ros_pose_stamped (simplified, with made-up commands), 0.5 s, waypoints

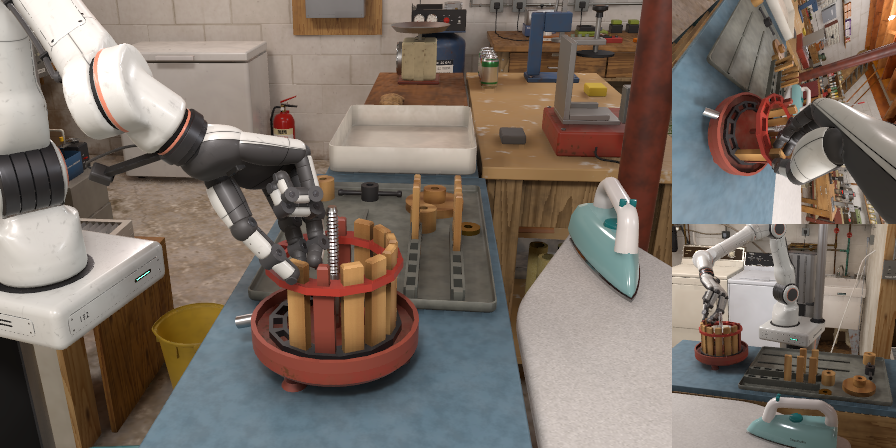R 615 -129 179, 53 -8 -84, 21 98 4, 14, tips 21 47 177, 34 82 178, 9 82 179, -14 61 80, -31 60 72. Base. Camera 941 -816 538, -34 86 -38, 93 36 -2
pose: {position: {x: 0.6146, y: -0.1288, z: 0.1791}, orientation: {x: 0.105, y: 0.954, z: -0.009, w: 0.279}}
gripper: {position: 0.0139}
thumb: {thumb_x: 0.0209, thumb_y: 0.0471, thumb_z: 0.1768}
index: {index_x: 0.0341, index_y: 0.0823, index_z: 0.1782}
middle: {middle_x: 0.0090, middle_y: 0.0822, middle_z: 0.1789}
ring: {ring_x: -0.0141, ring_y: 0.0607, ring_z: 0.0797}
little: {little_x: -0.0314, little_y: 0.0598, little_z: 0.0720}
base: {forward: 0.0000, left: 0.0000, turn_left: 0.000}

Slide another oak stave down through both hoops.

pose: {position: {x: 0.6145, y: -0.1287, z: 0.1792}, orientation: {x: 0.105, y: 0.954, z: -0.009, w: 0.279}}
gripper: {position: 0.0232}
thumb: {thumb_x: 0.0209, thumb_y: 0.0442, thumb_z: 0.1768}
index: {index_x: 0.0341, index_y: 0.0881, index_z: 0.1781}
middle: {middle_x: 0.0090, middle_y: 0.0884, middle_z: 0.1784}
ring: {ring_x: -0.0140, ring_y: 0.0574, ring_z: 0.0914}
little: {little_x: -0.0302, little_y: 0.0559, little_z: 0.0815}
base: {forward: 0.0002, left: 0.0001, turn_left: 0.000}
